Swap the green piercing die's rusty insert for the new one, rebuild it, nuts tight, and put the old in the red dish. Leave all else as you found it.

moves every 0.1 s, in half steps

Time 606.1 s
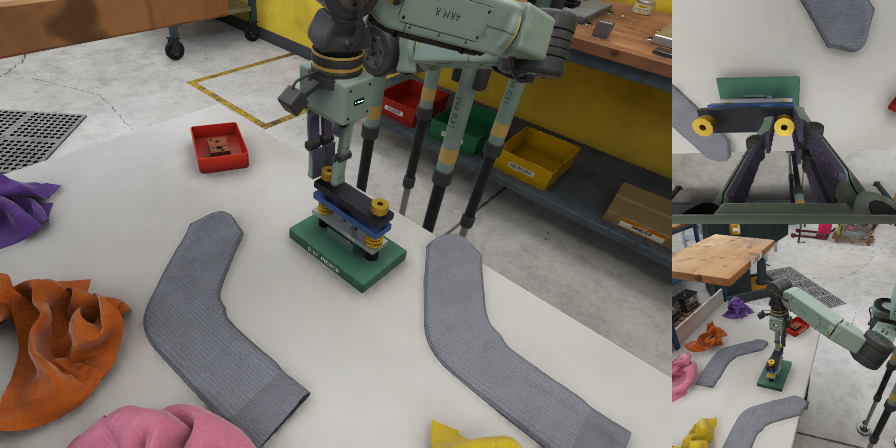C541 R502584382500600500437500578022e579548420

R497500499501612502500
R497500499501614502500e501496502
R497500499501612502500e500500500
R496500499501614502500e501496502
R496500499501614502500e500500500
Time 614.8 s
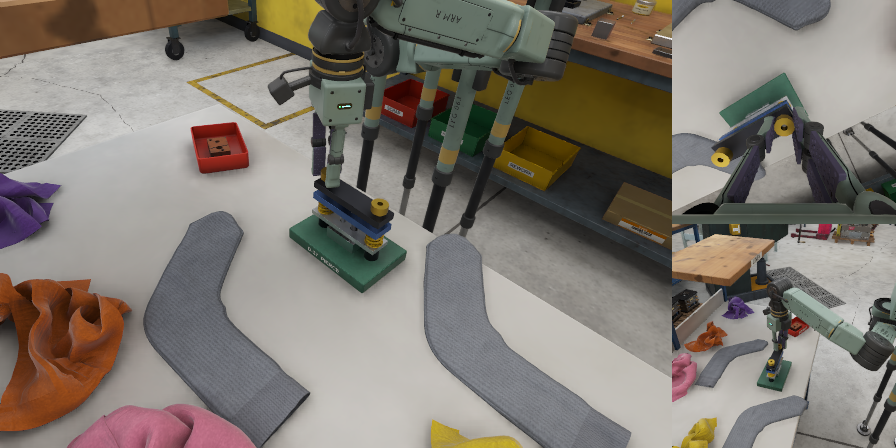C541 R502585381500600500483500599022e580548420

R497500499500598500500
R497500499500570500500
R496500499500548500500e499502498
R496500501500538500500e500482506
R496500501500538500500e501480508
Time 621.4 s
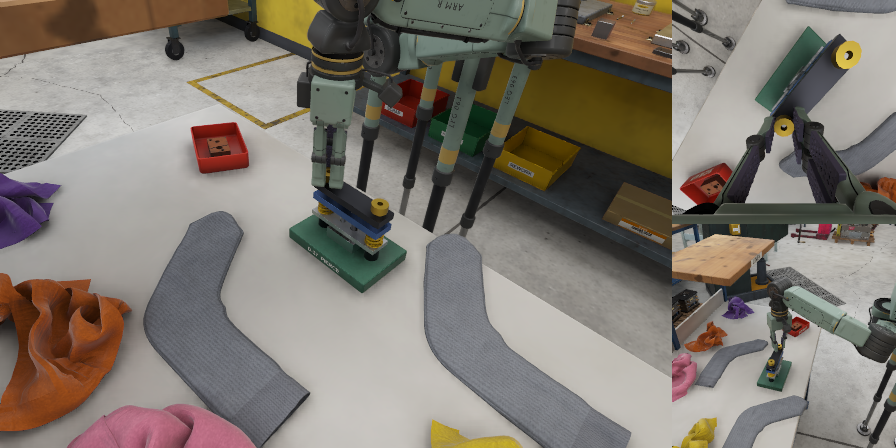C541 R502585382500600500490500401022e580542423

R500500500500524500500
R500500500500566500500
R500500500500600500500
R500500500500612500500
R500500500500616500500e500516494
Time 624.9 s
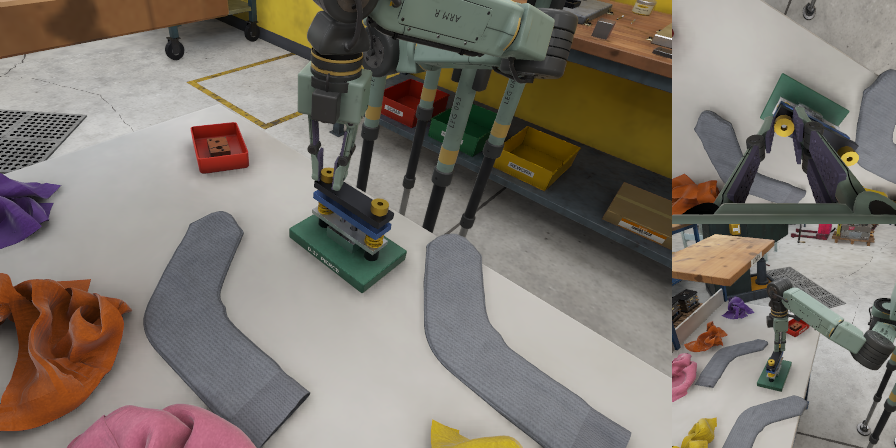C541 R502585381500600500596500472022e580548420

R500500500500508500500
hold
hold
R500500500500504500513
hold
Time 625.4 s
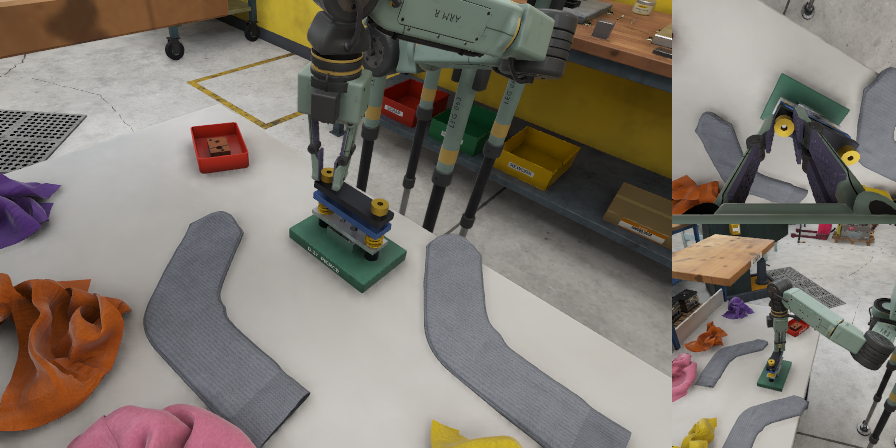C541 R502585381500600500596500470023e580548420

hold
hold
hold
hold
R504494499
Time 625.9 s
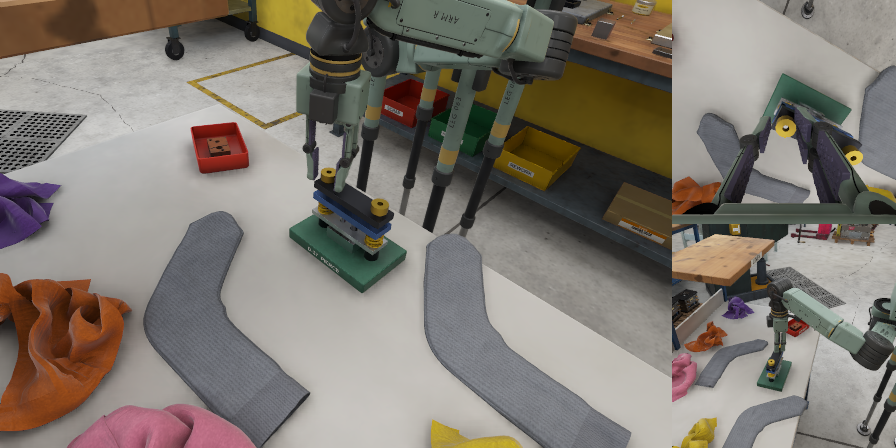C541 R501585382500600500595500469034e579548420

R504476499
R504452501
R513422508
R520398523
R532408540e513452532
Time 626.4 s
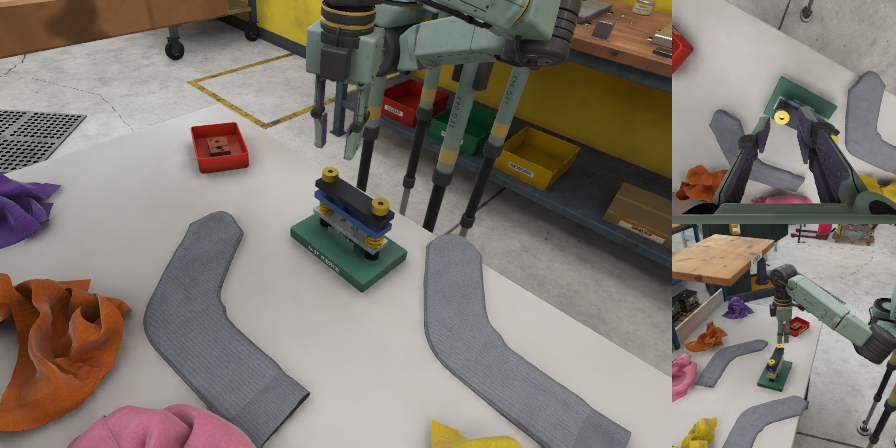C541 R504570385499600499595500469035e579543422

R540442543
R540460543e530494526
R531472536e522504514
R517486520
hold
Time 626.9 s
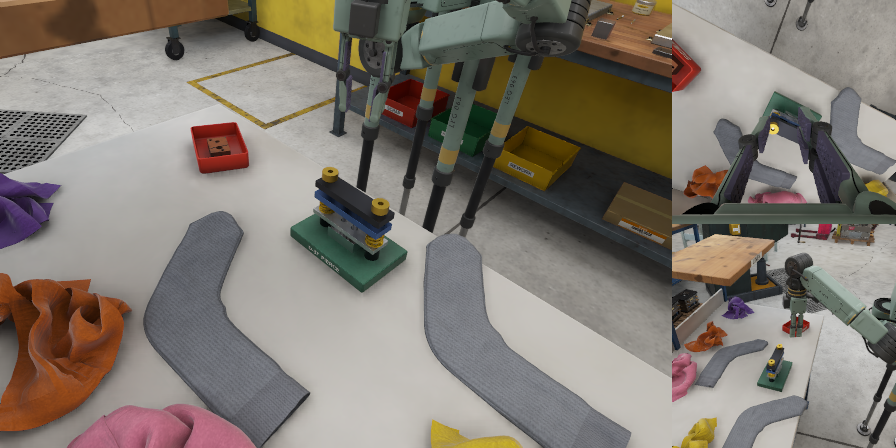C541 R512562393500600499595500469035e585540428

hold
hold
hold
hold
hold
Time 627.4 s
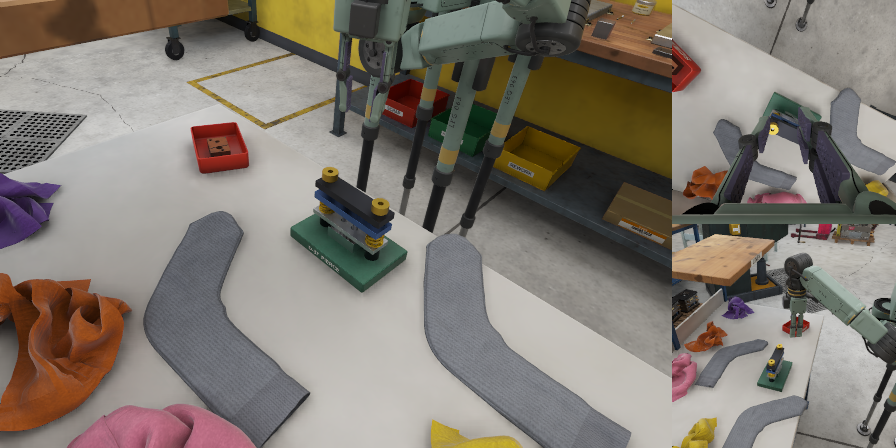C541 R512563393500600500595500469035e585540428

hold
hold
hold
hold
hold
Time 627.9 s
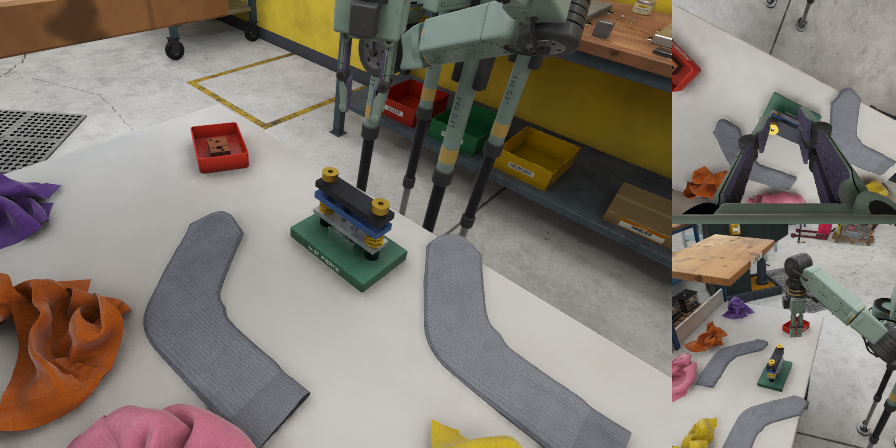C541 R512563393500600500595500469035e585540428

done
